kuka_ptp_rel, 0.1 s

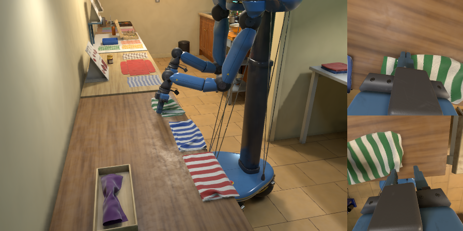R joints -4 -6 126 0 -102 0, 438 -192 898, 30 2 -95, 6 -100 0, 46. L joints -24 13 88 -8 -87 28, 542 43 820, 29 2 -96, 8 -100 0, 3. Torso joints 688. Base. Camera 776 1645 1540, -18 -89 -42, -98 21 -2

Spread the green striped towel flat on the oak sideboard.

L: PTP_REL {A1 -0.14, A2 0.06, A3 -0.09, A4 -0.03, A5 0.01, A6 0.14}
L: GRIP(3.9)
